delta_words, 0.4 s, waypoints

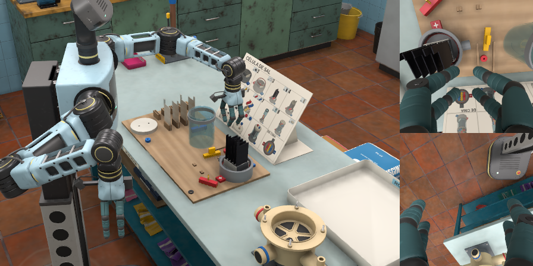R -223 930 1062, 0 100 0, -10 0 100, 112, tips 19 -66 131, 19 66 131, -19 66 131, -19 -66 131. L 123 1040 1740, 0 100 0, -41 0 91, 18, tips 19 17 131, 19 -17 131, -19 -16 131, -19 17 131. Base. Camera 1248, 0 53 85, 100 0 0

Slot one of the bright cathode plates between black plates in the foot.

R away 1 tipaway 0t500500500i500500500m500500500r500500500 L left 50 down 10 away 100 cw 29 open 1i500500499m500500500r500500500 B500500500
